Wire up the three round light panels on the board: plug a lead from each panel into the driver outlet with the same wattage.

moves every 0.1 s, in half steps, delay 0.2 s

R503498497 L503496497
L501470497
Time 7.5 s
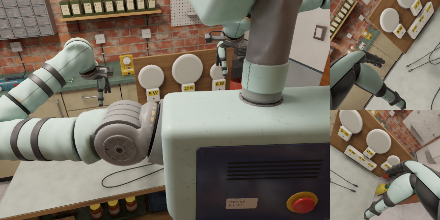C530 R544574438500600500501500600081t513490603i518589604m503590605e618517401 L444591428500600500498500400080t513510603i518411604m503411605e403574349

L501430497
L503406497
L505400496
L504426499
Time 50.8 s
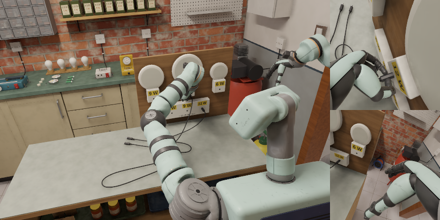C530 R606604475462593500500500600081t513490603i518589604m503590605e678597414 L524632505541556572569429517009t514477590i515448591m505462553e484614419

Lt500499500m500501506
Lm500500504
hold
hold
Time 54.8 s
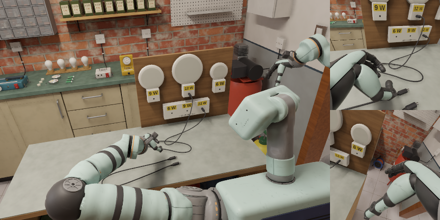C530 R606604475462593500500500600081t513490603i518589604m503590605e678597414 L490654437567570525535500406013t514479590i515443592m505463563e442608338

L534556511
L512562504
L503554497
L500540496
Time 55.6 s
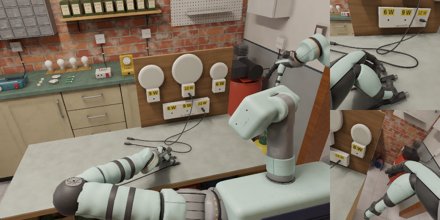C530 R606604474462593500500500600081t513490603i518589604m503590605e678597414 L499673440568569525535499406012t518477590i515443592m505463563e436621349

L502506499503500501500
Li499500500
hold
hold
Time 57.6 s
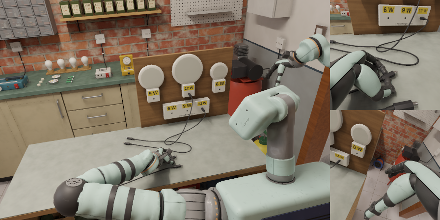C530 R606604475462593500500500600081t513490603i518589604m503590605e678597414 L499674440567569525535500406003t515473590i516453591m505463558e436622350

hold
Lm500500498
L501494497t501490496i502509495m500500498
L501486497t501489495i502510494m500500498
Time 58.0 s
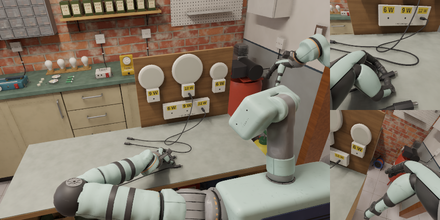C530 R606604475462593500500500600081t513490603i518589604m503590605e678597414 L499674440567569525535500406002t515473589i515453591m505463556e436622350

L501472497500498500500t501494498i501507496m500500498
L501456497499496498500i500506496
L500442500495488493500
L502426506491478488500
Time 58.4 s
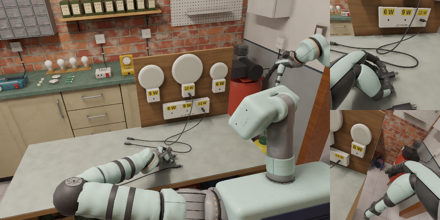C530 R606604475462593500500500600081t513490603i518589604m503590605e678597414 L499670440567569526536499407002t514472589i516453591m505463553e437619348

L504428516489468483500t502493497i501508495
L507454531486462480500t502491496i502510494e494522547
L508478544485460478500t502489495i502511493
L509490552485458478500t503487494i503512492
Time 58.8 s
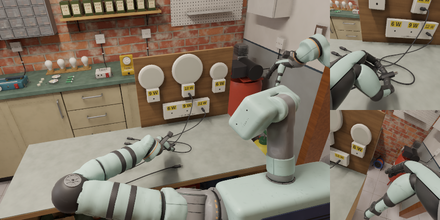C530 R606604474462593500500500600081t513490603i518589604m503590605e678597414 L500656443569564534553488416002t514472589i515453591m506463553e437618351

L511496552485456476500t503486493i503514491
L512496551485456478500t503485492i502515490
L511498552483456478500t503483491i504516489
L511498553483456478500
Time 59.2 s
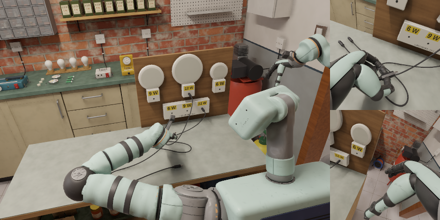C530 R606604475462593500500500600081t513490603i518589604m503590605e678597414 L502654455566557548572467439001t515472589i516453591m506463553e438627370

L511498553485456478500
L511498553485456478500
L511496552485456478500
L511496552485458478500
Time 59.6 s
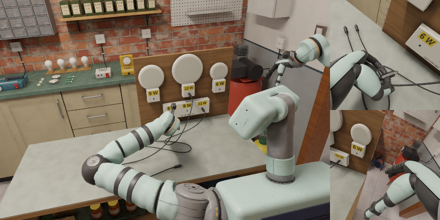C530 R606604475462593500500500600081t513490603i518589604m503590605e678597414 L504654468558554562580448471001t515471590i515453591m506463553e444631388

L509498559486460480500
L503502567487462481500
L496504565491470486500
L490506555495482491500
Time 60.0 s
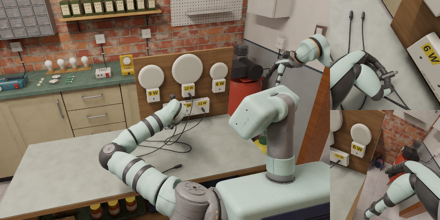C530 R606604475462593500500500600081t513490603i518589604m503590605e678597414 L506654481545553571574433503001t515471590i515453591m506463553e455631402

L490504536499492496500
L494500513
Lt502485492i503516489
Lt502489495i503512493m500499499
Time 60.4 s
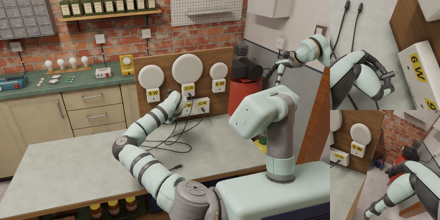C530 R606604475462593500500500600081t513490603i518589604m503590605e678597414 L504656492540555574569429515001t515471590i515453591m506463553e460631407

Lt501493497i501508495
Li502508495
hold
L497496499
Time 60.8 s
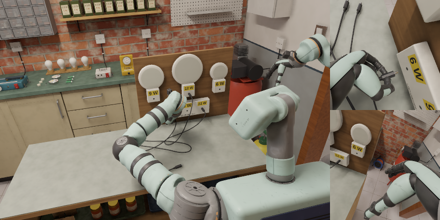C530 R606604475462593500500500600081t513490603i518589604m503590605e678598414 L504656492540554574569429515002t515472590i515453592m505462552e459632407

hold
hold
L498498507496498500500
L497498514490496497500
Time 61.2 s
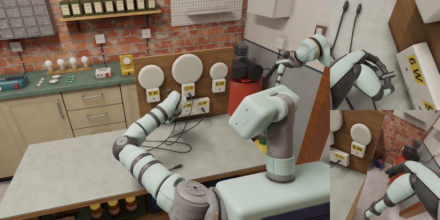C530 R606604475462593500500500600081t513490603i518589604m503590605e678598414 L504656492540554574569429514002t515472590i517453592m505462552e459632407

L497498516490496497500
L497498516493496498500t502492497
L497496510496496500500
hold
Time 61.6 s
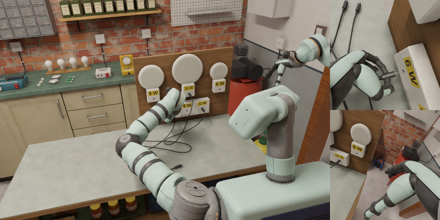C530 R606604475462593500500500600081t513490603i518589604m503590605e678598414 L503656496539558572568429521002t515472590i517453592m505462552e463630410

L499496496i500509495
hold
hold
hold
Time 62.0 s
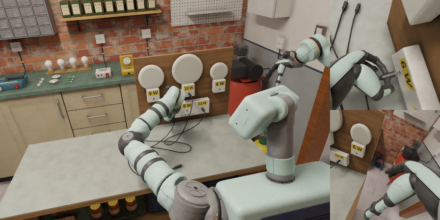C530 R606604475462593500500500600081t513490603i518589604m503590605e678597414 L503656496538559571567430523002t515472590i516453592m505462552e464630410

L499498498507504502500
L501498497514506503500
L500496496511504500500
hold
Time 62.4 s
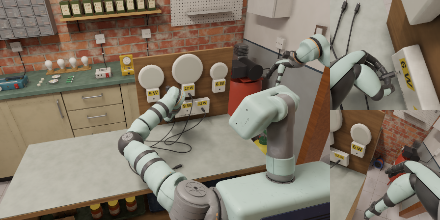C530 R606604475462593500500500600081t513490603i518589604m503590605e678598414 L503656497538557573569430519002t515472590i515453592m505462552e462631409

hold
L499498498
hold
L497498499
L498498501501500502500
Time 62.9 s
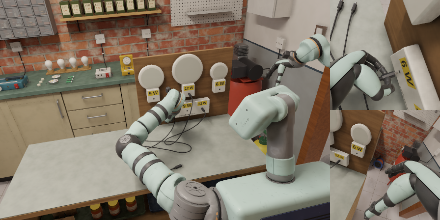C530 R606604475462593500500500600081t513490603i518589604m503590605e678598414 L503656497539554574569429516002t515472590i515453592m505462552e462632409

L499498503
L498496505
L498496505
L498498505
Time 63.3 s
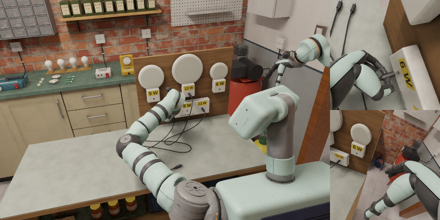C530 R606604475462593500500500600081t513490603i518589604m503590605e678597414 L503656498539555574569429516002t515472590i515453592m505462552e462631409

L496498508i502509494
L495498510t502490496i502511493
L496498512t503488495i503512492
L496498512t504486494i503514490
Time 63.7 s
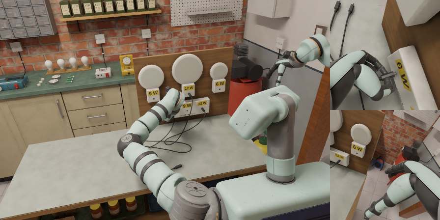C530 R606604474462593500500500600081t513490603i518589604m503590605e678597414 L502656499539555574569429516002t514472590i516453592m505462552e463632410

L498496511t504485493i503516489
L497498510t504483491i504517488
L496498508
hold
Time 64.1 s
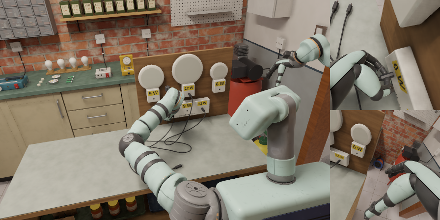C530 R606604474462593500500500600081t513490603i518589604m503590605e678598414 L502656500539555574569429516002t514472590i515453592m505462552e464632411

Lt505483491
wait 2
L498498501
L500498496
hold
